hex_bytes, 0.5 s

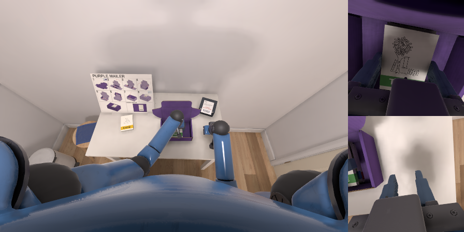R 215 768 336, 0 94 34, 100 0 0, 36. L 15 849 391, -1 99 14, 100 1 0, 88. Base. Camera 1699, 0 86 50, 100 0 0

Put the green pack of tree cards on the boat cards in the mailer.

8008008008008008009CD7F480885E8007F6805000800800800
